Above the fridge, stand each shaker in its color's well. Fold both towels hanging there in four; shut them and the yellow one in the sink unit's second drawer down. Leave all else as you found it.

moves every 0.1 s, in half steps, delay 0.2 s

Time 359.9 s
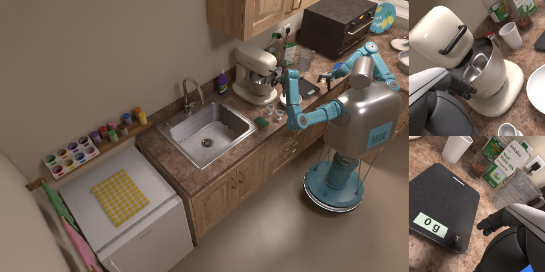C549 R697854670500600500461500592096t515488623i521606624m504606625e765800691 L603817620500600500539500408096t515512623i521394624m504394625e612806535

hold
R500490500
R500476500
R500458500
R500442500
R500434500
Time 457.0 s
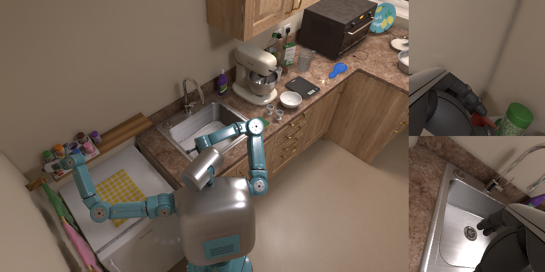C549 R472832512500600500481500598096t515488623i521606624m504606625e546786512 L276804483447554565578501563023t517475624i521445623m505430626e353823418

hold
L498510499t497489498i500501500
hold
L497508501
L497506501
L497504501t496489497m500513496
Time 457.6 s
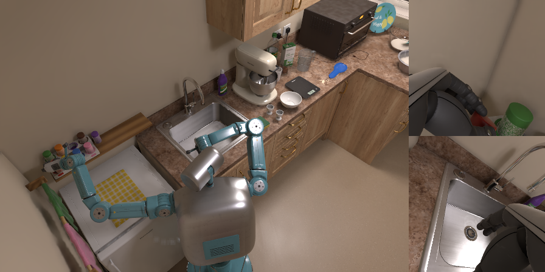C549 R472832512500600500481500598096t515488623i521606624m504606625e546787512 L276804483447554566578501562023t517475624i521445623m505430626e353823418

L497502501
hold
hold
hold
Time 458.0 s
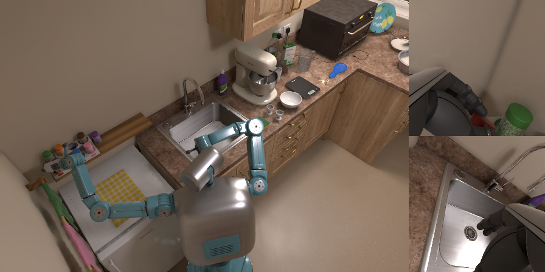C549 R472832512500600500481500598096t515488623i521606624m504606625e546787512 L275804483447554565578500563023t516476625i521445623m504430626e353822418

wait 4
L500502500
hold
L499500502
L497498501
hold
L499496502
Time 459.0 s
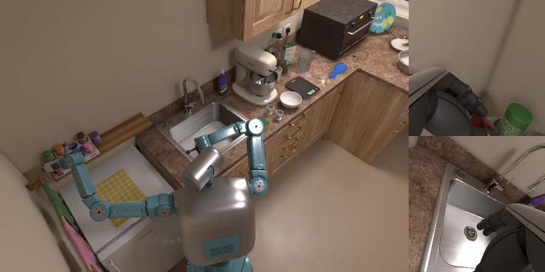C549 R472832512500600500481500598096t515488623i521606624m504606625e546786512 L275804483447555565578500563023t515476624i521446623m504431626e353822418

hold
hold
hold
Lt500488498m500512496
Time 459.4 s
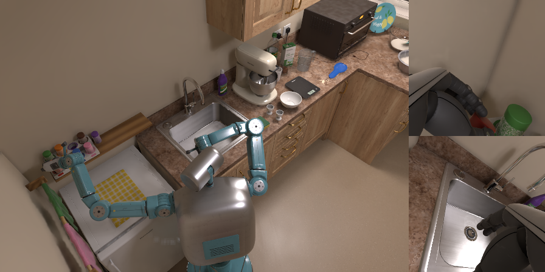C549 R472832512500600500481500598096t515488623i521606624m504606625e546786512 L275804483447555565578500563023t514476624i521446623m504431626e353821419

hold
hold
hold
L501496498502500504500
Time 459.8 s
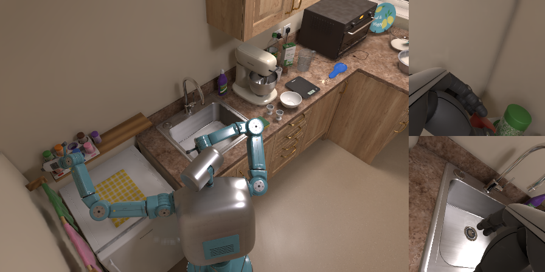C549 R472832512500600500481500598096t515488623i521606624m504606625e546786512 L275803483447555565578500563023t514476625i521446623m504431626e353821419

L501494498503500507500
L501494498505500508500
L503494499507500512500
L503496499507500514500
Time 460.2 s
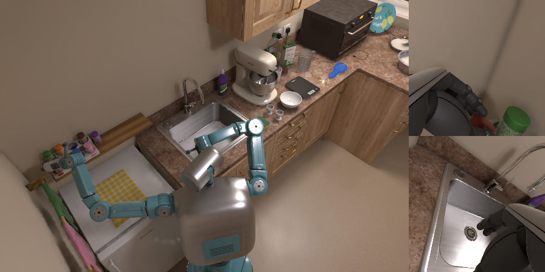C549 R472832512500600500481500598096t515488623i521606624m504606625e546786512 L275803483446552566578502563023t514476625i521446623m503431626e353822418

L503500499509502515500
L503502499508502517500
L502502497510500518500
L502502497510500518500
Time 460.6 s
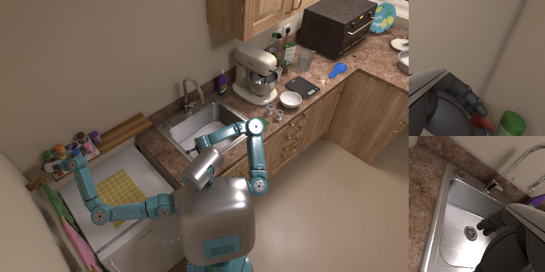C549 R472832512500600500481500598096t515488623i521606624m504606625e546786512 L275802483441542569578506562023t514476625i521446623m503431626e353828417

L503504499510500518500e505532484
L503504499510502518500t501488498
L504504498510502518500
L504504498510500518500
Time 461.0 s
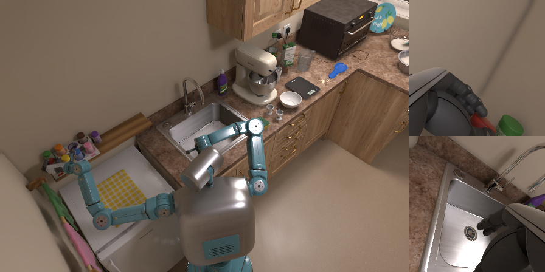C549 R472832512500600500481500598096t515488623i521606624m504606625e546786512 L276802483437529572577512563023t514476625i521446623m503431626e353836414

L503504499509500515500
L502504501507500512500
L501504498505500510500
L501502498505502508500
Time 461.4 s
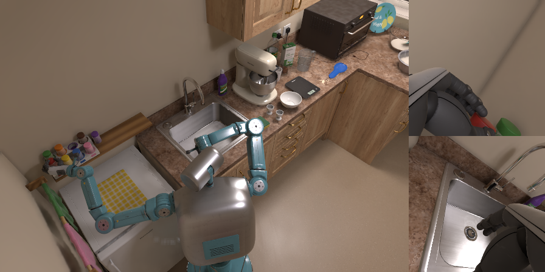C549 R472832512500600500481500598096t515488623i521606624m504606625e546786512 L276802483434516574575517563023t515476625i521446623m503431626e355842412

L500502500504500505500
L500500500
hold
hold
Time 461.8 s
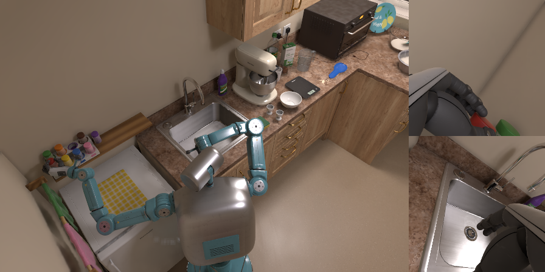C549 R472832512500600500481500598096t515488623i521606624m504606625e546786512 L276802483434510574574519564023t515476625i521446623m503431626e355845412

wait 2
L500500500
L499502502
L499504502
L499506502
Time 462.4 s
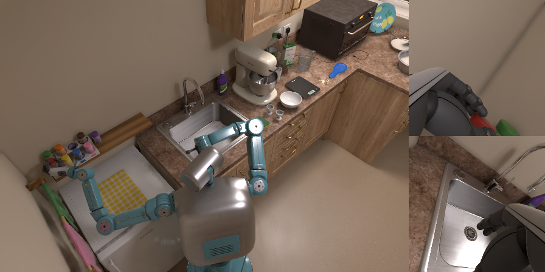C549 R472832512500600500481500598096t515488623i521606624m504606625e546786512 L276803483434510574574519564023t515476625i521446623m503431626e355845412

L500508500
L501508498
L501508498
L500508500
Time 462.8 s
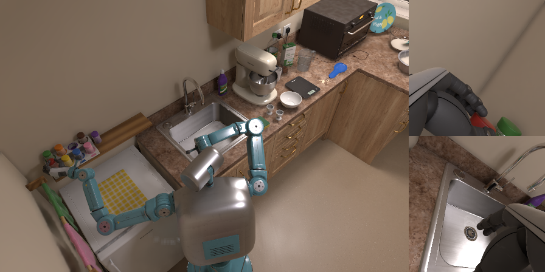C549 R472832512500600500481500598096t515488623i521606624m504606625e546786512 L276804483434510574574519564023t515476625i521446623m503431626e355846411

L500508500
L501508498
L503508499
L502508501
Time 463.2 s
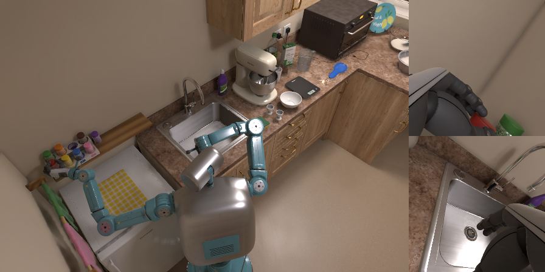C549 R472832512500600500481500598096t515488623i521606624m504606625e546786512 L276806483434510574574519564023t515476625i521446623m503431626e356847411

L500508500
L501508498
L501508498
L500508500
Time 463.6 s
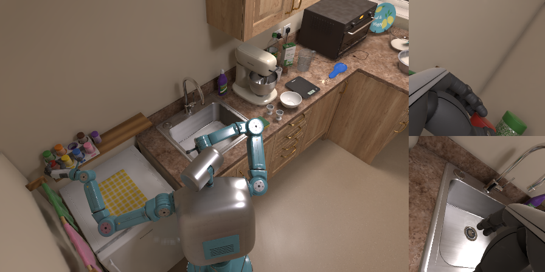C549 R472832512500600500481500598096t515488623i521606624m504606625e546786512 L276808483434510574574519564023t515476625i521446623m503431626e356848411

L502508501
L503508499
L501508498
L500510500
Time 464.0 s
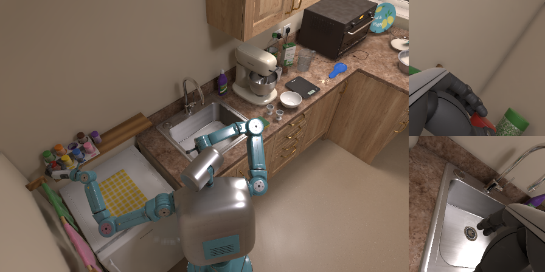C549 R472832512500600500481500598096t515488623i521606624m504606625e546786512 L277809483434510574574519564023t515476625i521446623m504431626e357850410

L499500502500500500500
Lt498488497
hold
hold
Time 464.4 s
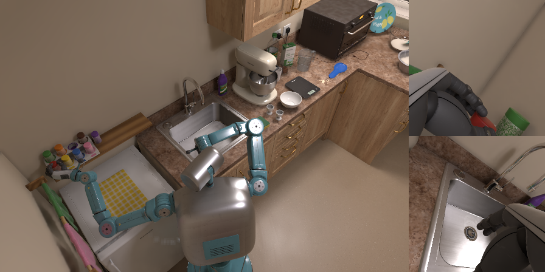C549 R472832512500600500481500598096t515488623i521606624m504606625e546786512 L277809482434510574574519564023t515476625i521446623m504431626e357851410

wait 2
Lt499489498m501510496
L497502501t499495499m500505498
Lt500501500m499500500
Lt500501500i500499500m500499500
Lt500502500i500498500m500498500
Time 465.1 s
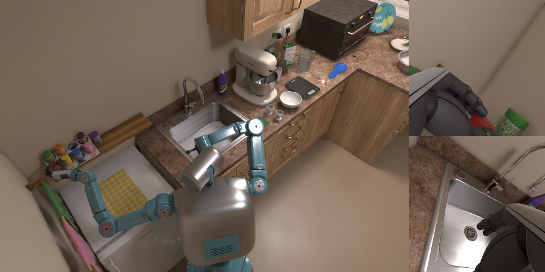C549 R472832512500600500481500598096t515488623i521606624m504606625e546786512 L277809482434510574574519564023t515476625i521446623m504431626e357850410

Lt499502500i500497500m500498500
Lt499504500i500495501m500496500
Lt500507500i500481502m500492500
Lt500506499i500480502
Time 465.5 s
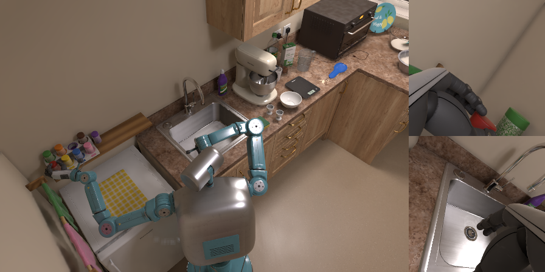C549 R472832512500600500481500598096t515488623i521606624m504606625e546786512 L276810483434510574574519564029t515479625i521443623m503428626e357850410

Lm501497499
Lt500500499
Lt500499500
Lm500501500
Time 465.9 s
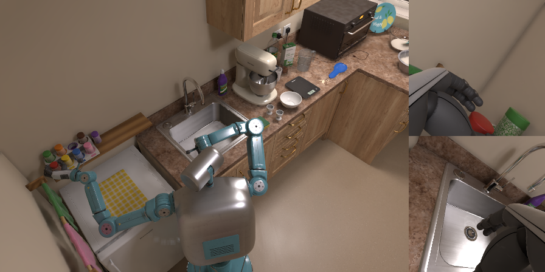C549 R472832512500600500481500598096t515488623i521606624m504606625e546786512 L276810482434510574574519564048t515485624i521424625m504421625e357850410

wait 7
L504486498
L508470495
L524456496
L540452500498500499500
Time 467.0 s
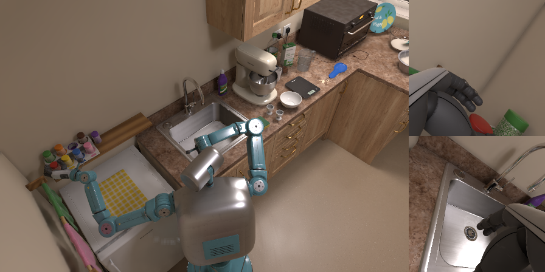C549 R472832512500600500481500598096t515488623i521606624m504606625e546786512 L277808482434510574574519564047t515484624i521423625m504422625e357850411

L556462512498498496500
L565474525497496491500t500502500i500498500m500498500
L567488541495492485500
L564494548493490481500
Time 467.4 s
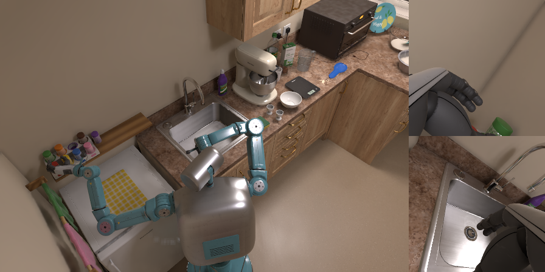C549 R472832512500600500481500598096t515488623i521606624m504606625e546786512 L286799483433512573574518565047t515484624i521423625m504422625e356847412

L565498551492488478500
L565498551494488477500
L563498550494488477500
L563498550491488477500e510394547
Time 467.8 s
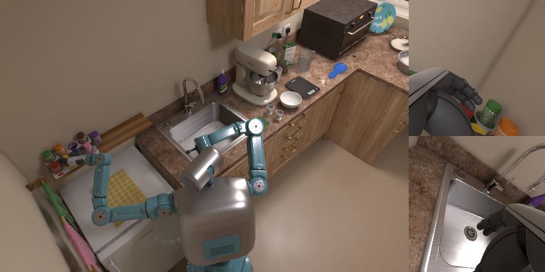C549 R472832512500600500481500598096t515488623i521606624m504606625e546786512 L300798493430525567571511570050t515486624i521421625m504420625e353831416

L563498550491488477500
L563500553491490477500
L562498552492490478500
L558500554492488478500
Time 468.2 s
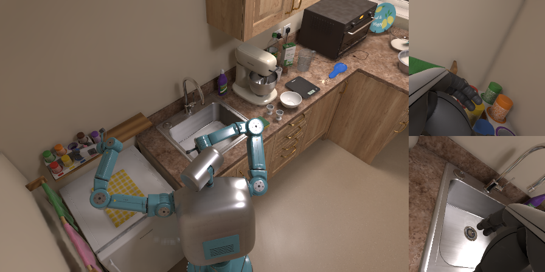C549 R472832512500600500481500598096t515488623i521606624m504606625e546786512 L314799503429540559565504576050t515486624i521421625m504420625e355809426

L543506563495488485500
L530514572497490491500
L519518577497490493500
L516518575496490495500
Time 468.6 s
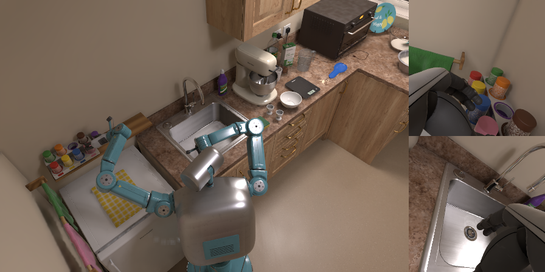C549 R472832512500600500481500598096t515488623i521606624m504606625e546786512 L325800516430551550559500581050t515486624i521421625m504420625e362794442

L513522565498492496500
L507528552499494497500
L500526533500498500500
L495520518
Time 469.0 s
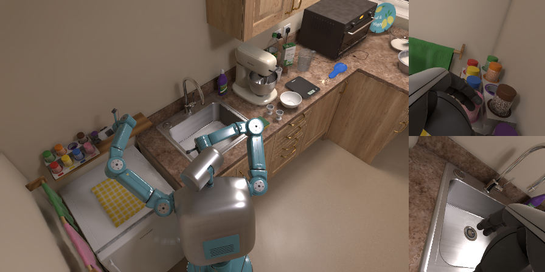C549 R472832512500600500481500598096t515488623i521606624m504606625e546786512 L328805530429555544553500585050t515486624i521421625m504420625e371791459

L490518512
L484516511
L481518511
L481516511
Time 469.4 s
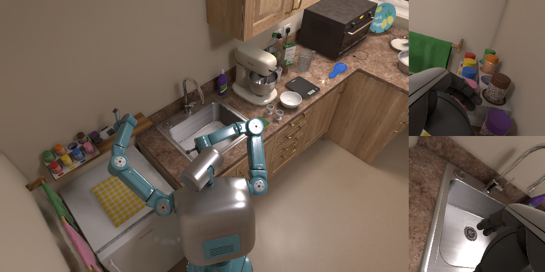C549 R472832512500600500481500598096t515488623i521606624m504606625e546786512 L327809535429554544552500585050t515486624i521421625m504420625e373793465

L482516510
L482518510
L481518511
L482516510
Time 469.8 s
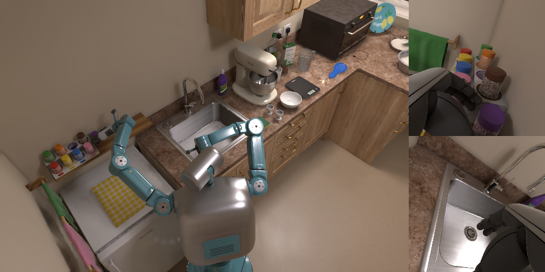C549 R472832512500600500481500598096t515488623i521606624m504606625e546786512 L323813537429555544552500585050t515486624i521421625m504420625e373795467

L490510505
hold
Lm500500501
L493504503
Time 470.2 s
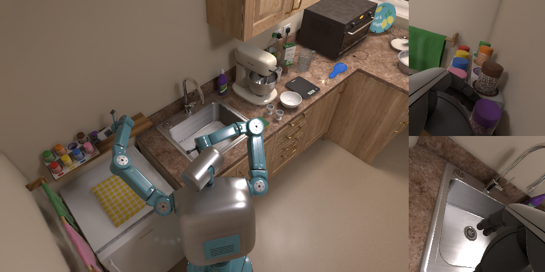C549 R472832512500600500481500598096t515488623i521606624m504606625e546786512 L321815538428554544552500585050t515486624i521421625m504421625e374797469

hold
Lt500497500i500502500m501502500
Lt500495500i500505500m501505500
Lt500495500
Lt500495500i500504500m500505500
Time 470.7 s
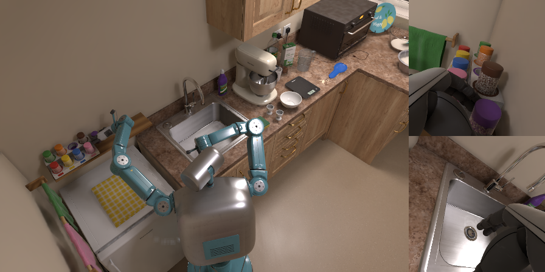C549 R472832512500600500481500598096t515488623i521606624m504606625e546786512 L321815538428554543552500586050t515486624i521421625m504421625e374797469

Lt500496500i500504500m500505500
Lt500496500i500504500m500504500
Lt500501500i500499500m500504500
Lm500502500
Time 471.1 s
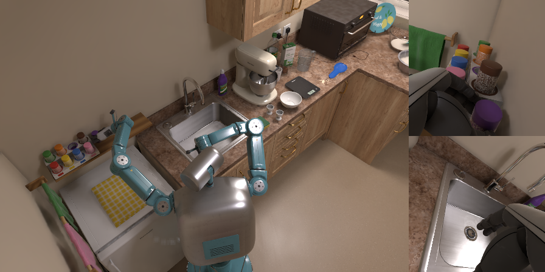C549 R472832512500600500481500598096t515488623i521606624m504606625e546786512 L320816539428554544552500585038t515480624i521426625m504428625e374797469

Lt501494499i500503500m501500500
Lt501488498i500507499m500501499
Lt501485497i500509499m500503499
Lm500504499
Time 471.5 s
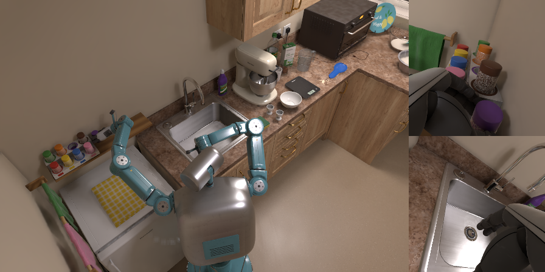C549 R472832512500600500481500598096t515488623i521606624m504606625e546786512 L320816539429554544552500585038t515481624i521427625m504429625e373797469

Li500509499m500505499
Li500509498
hold
L500498500
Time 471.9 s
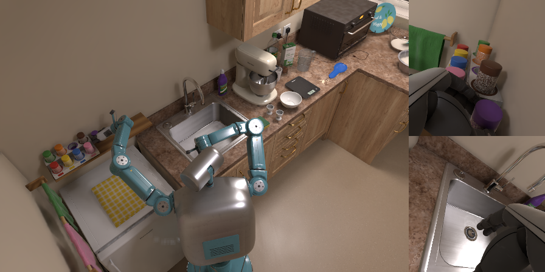C549 R472832512500600500481500598096t515488623i521606624m504606625e546786512 L320816539429554544553500585034t515478624i521428626m504429625e373797469

L500488500
L503474499
L506456499
L508440498500504500500
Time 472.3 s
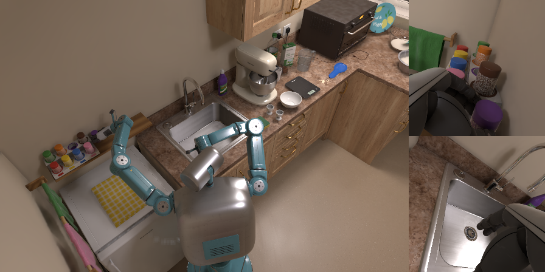C549 R472832512500600500481500598096t515488623i521606624m504606625e546786512 L320814539429554544552500585034t515478624i521428625m504430625e374797469

L507434497500506500500
L503434495500508500500
L503436495500508500500
L503436495500510500500
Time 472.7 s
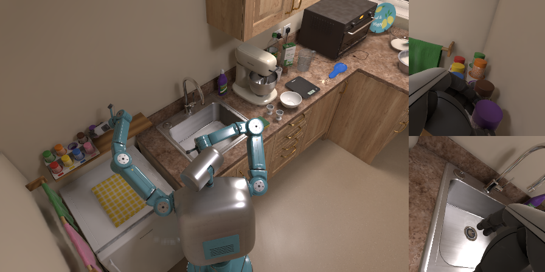C549 R472832512500600500481500598096t515488623i521606624m504606625e546786512 L321802538430555546555500584034t515478624i521428625m504430625e376792468

L497438491500510500500
L488444485500510500500
L473456475502512501500
L460466467502512501500
